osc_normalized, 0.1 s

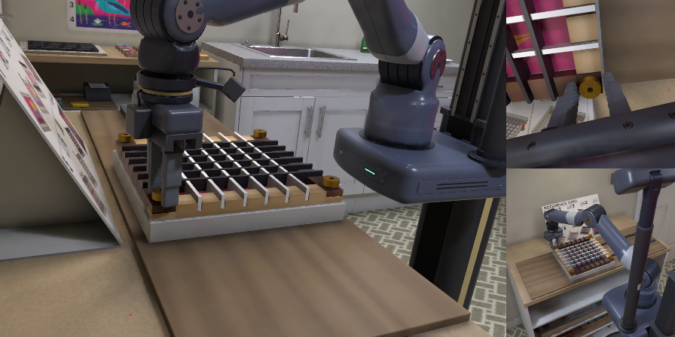R 627 277 79, 0 -1 -100, -24 97 -1, 33. Base. Camera 740 858 329, -35 -87 -34, -94 34 9

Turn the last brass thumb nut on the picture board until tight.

[-0.001, -0.003, 0.005, -0.002, 0.002, 0.006, 1.00, 0.000, 0.000, 0.000]
